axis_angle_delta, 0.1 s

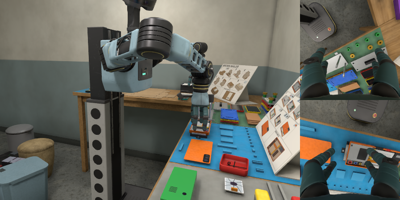R 394 -124 54, 0 0 -100, -22 98 0, 73, tips 19 -43 131, 19 47 131, -19 47 131, -19 -44 131. L 331 370 155, 0 0 -100, 50 87 0, 112, tips 19 66 131, 19 -66 131, -19 -66 131, -19 66 131. Base. Camera 467 -937 321, -32 92 -21, 94 33 1

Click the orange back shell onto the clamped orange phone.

right position: 0.7 -4.0 0.0; rotation: -0.01 0.01 1.00 22.2; gripper: 6.5; thumb: 0.0 0.2 0.0; index: 0.0 -0.6 0.0; middle: 0.0 -0.5 0.0; ring: 0.0 0.3 0.0
left position: 0.0 0.0 -0.1; rotation: 0.99 0.14 -0.05 0.1; index: 0.0 0.0 0.0; middle: 0.0 0.0 0.0; ring: 0.0 0.0 0.0
base: 0.0 0.0 0.0
